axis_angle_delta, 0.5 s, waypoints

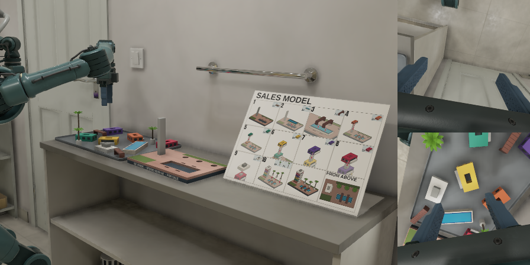R 510 -142 980, 0 0 -100, 78 63 0, 67. L 324 262 986, 0 0 -100, 0 100 0, 110. Base. Camera -482 -1540 1216, 72 66 -21, 68 -74 2

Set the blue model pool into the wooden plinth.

right position: 0.7 -6.4 -2.3; rotation: 0.00 0.01 -1.00 41.9
left position: 0.0 0.0 0.0
base: 0.0 0.0 0.0
